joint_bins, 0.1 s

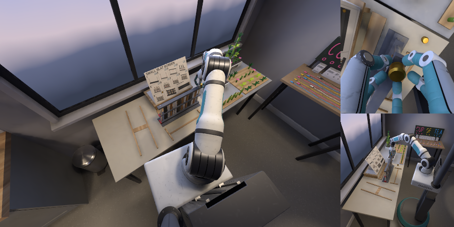R joints 35 62 59 0 59 163, 630 -403 256, 0 0 -100, -95 31 0, 38, tips 0 -27 147, 26 -8 146, 16 22 147, -16 22 146, -26 -8 147. Torso joints 861. Base. Camera 8 155 1015, 50 -22 -83, -41 -91 0

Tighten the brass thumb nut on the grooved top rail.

128 128 127 128 128 89 62 128 128 128 128 128 128 128 128 128 128 128 128 128 128 128 128 128 128 128
